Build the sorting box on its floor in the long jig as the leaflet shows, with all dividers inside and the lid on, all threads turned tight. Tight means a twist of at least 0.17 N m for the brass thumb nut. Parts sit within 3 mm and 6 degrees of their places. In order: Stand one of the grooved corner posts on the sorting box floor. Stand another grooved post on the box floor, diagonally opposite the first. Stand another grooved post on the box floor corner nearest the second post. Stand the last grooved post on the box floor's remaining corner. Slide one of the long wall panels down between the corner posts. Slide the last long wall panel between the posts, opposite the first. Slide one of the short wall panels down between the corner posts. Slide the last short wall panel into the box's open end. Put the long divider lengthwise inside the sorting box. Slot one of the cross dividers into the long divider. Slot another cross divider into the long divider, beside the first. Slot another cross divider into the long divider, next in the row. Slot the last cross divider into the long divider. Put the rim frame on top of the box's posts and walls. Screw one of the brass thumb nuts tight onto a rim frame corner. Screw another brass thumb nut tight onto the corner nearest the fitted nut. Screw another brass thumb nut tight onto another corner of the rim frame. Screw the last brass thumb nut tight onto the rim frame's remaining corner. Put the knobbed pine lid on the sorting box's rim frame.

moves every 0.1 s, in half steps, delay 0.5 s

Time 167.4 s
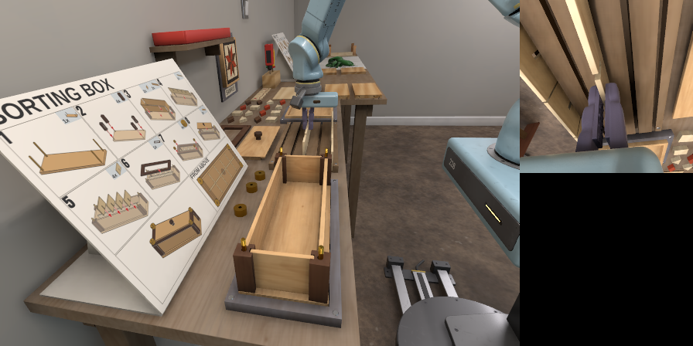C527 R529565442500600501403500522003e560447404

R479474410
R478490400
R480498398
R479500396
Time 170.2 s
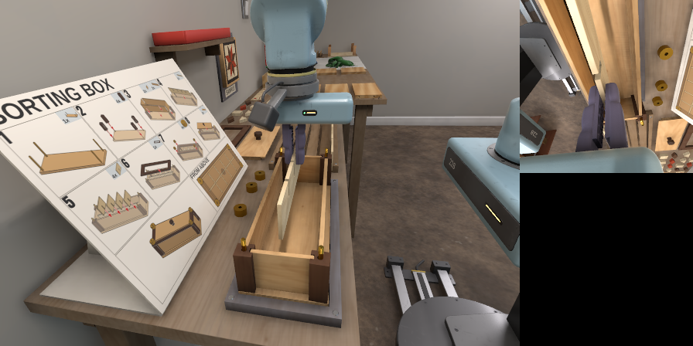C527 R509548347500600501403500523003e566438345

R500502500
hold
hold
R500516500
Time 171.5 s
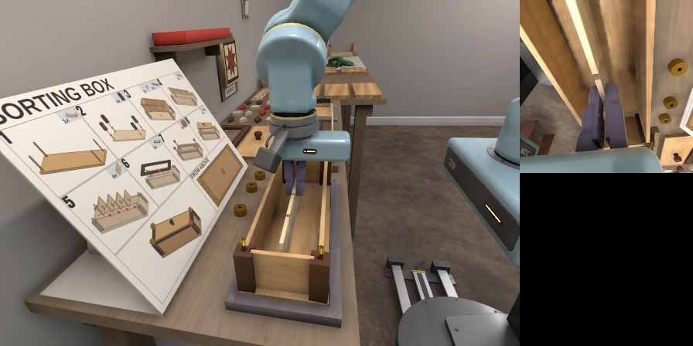C527 R508562347499600500403499523003e558445345

hold
hold
R500502500500500500510
R500502500500500500509
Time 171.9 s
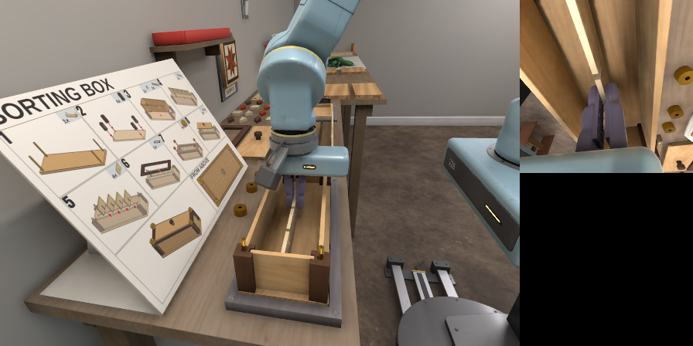C527 R509565347499600501403499523003e556447344

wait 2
R496486501
R492460502
R497442513
R512436536
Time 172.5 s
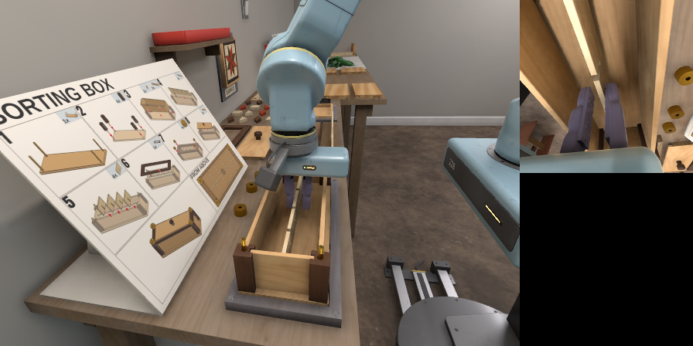C527 R509566347499600501403499523015e555447344

R527450561
R538476579
R544496592
R547500593
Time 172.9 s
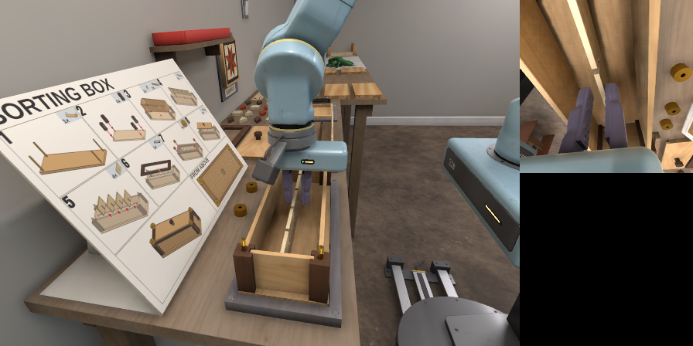C527 R508560348499600501403499522015e559443345

R546500591
R544500592
R545502593
R547500593
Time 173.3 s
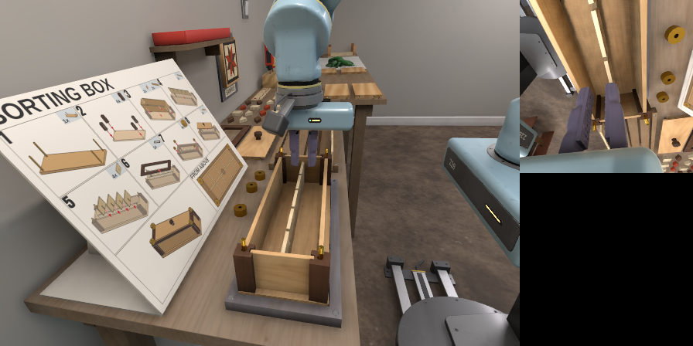C527 R514552362499600501403499523015e566436355

R546508589
R540522584
R530534564
R516542535
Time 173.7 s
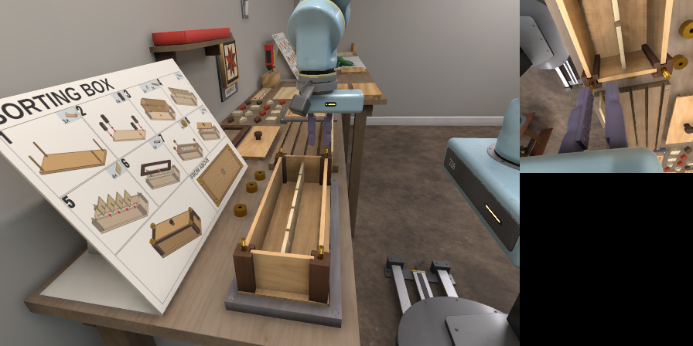C527 R525552383499600500403499523015e569433368

R505536511
R502518501
hold
hold
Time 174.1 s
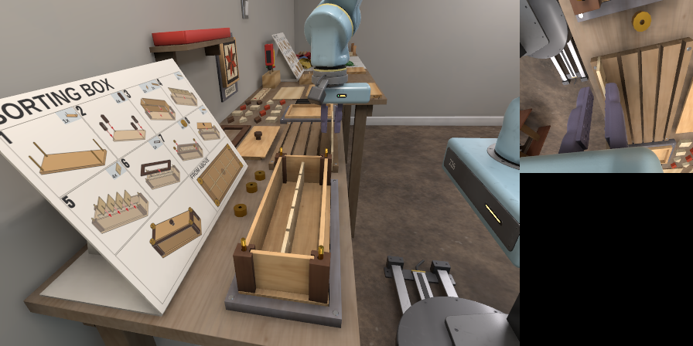C527 R534555402499600500403499523015e569434380

hold
R500512500
R499524498
R500530500
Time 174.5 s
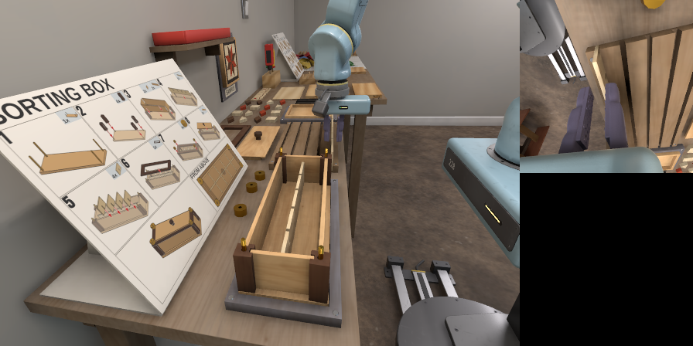C527 R536561404500600501403499523015e566436383

R502526499
R504522499
R504518499
R502510499
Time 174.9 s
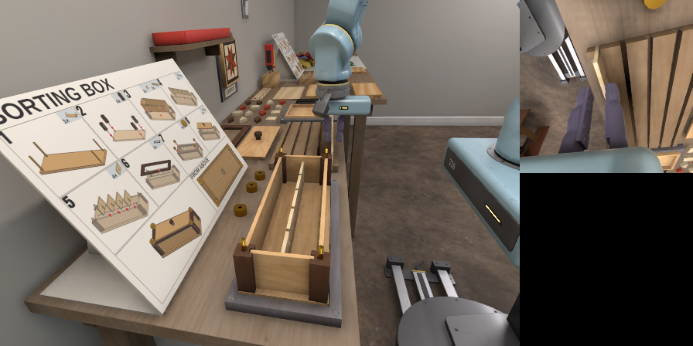C527 R536563404500600501403499523015e564438384

hold
hold
hold
R500500500499500498485
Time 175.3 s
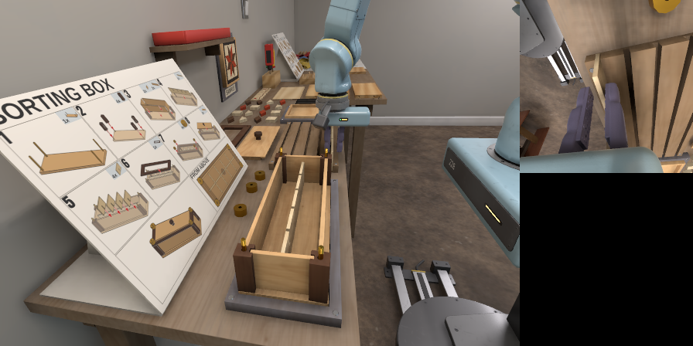C527 R536568404500600501403500523015e561441386

hold
hold
hold
R500500500
hold
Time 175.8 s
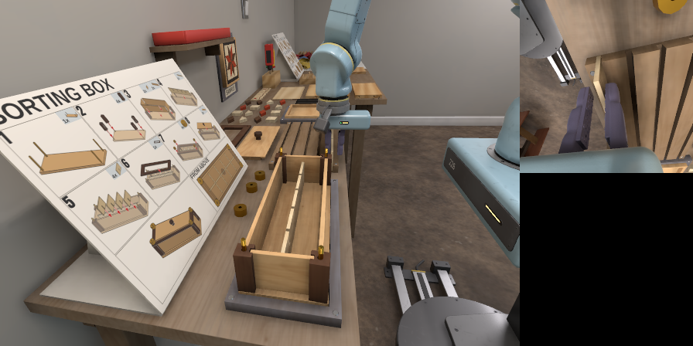C527 R536569404500600501403500523015e560441386

R500496500
R500490500
R502484499
R502480499
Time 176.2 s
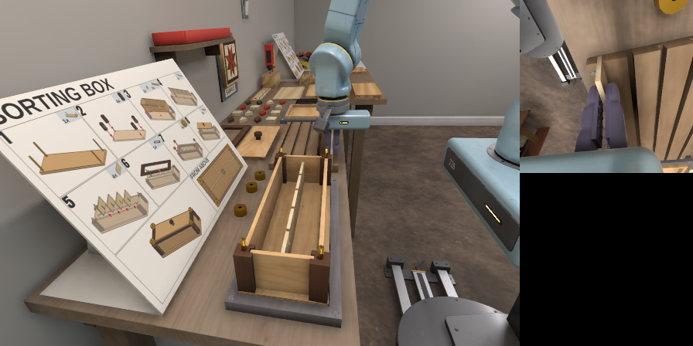C527 R537569404501600500403501523004e560441386

R500470500
R500456500e533472485
R499436496502496499500e547462476
R497416490502492499500e561454464
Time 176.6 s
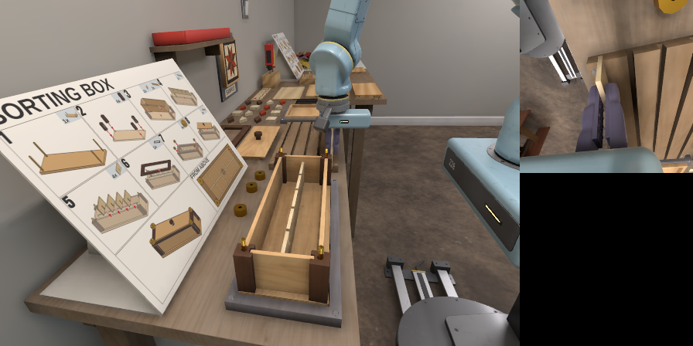C527 R537567404501600500403500523003e562440385

R488422466500482500500e555462460
R478448436500464500500
R470476413500450500500
R465492404500444500500
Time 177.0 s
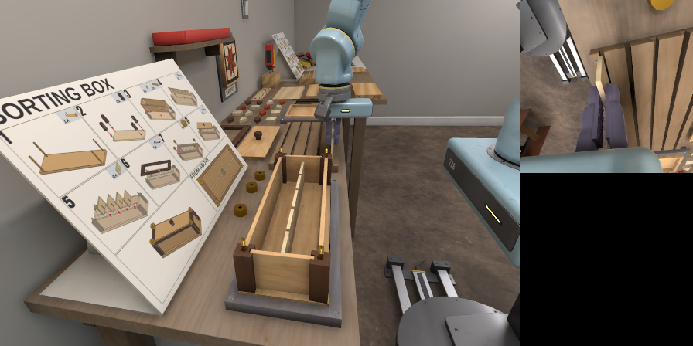C527 R537559403500600500403500522003e569434381

R465500404500444500500
R464502402499444498500
R466500401500444500500
R467500403498444501500
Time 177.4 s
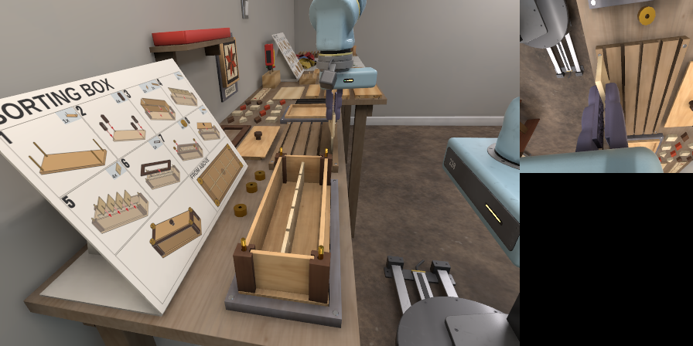C527 R533545393500600501400500502003e578428372

R467500403498444501500
R464500402500444500500
R465498404500444500500
R465500404498444501500
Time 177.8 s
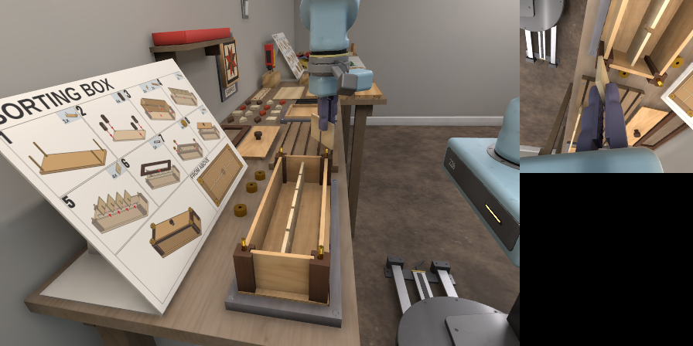C527 R525545372501600501408501460003e575429365

R465502406498446501500
R467502405500446500500
R474512422500456500500
R484528457498476501500
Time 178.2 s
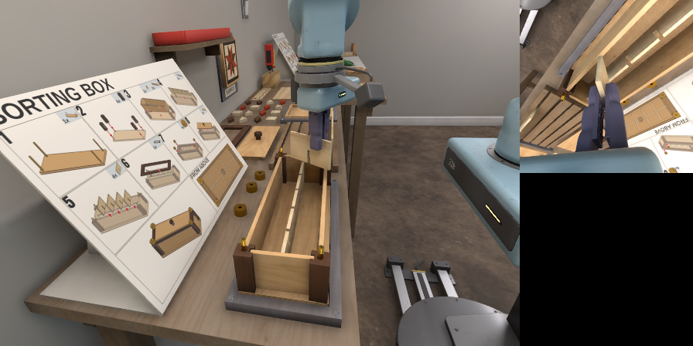C527 R517545350500600501434501425003e570433358

R493530481499490502500
R498516494
hold
hold
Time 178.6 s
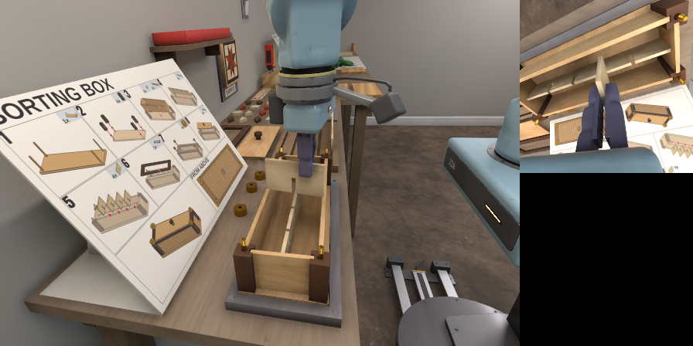C527 R510545330500600501470501405003e564438351

R501506502499500498500
R501512502
R498512501
R500510500
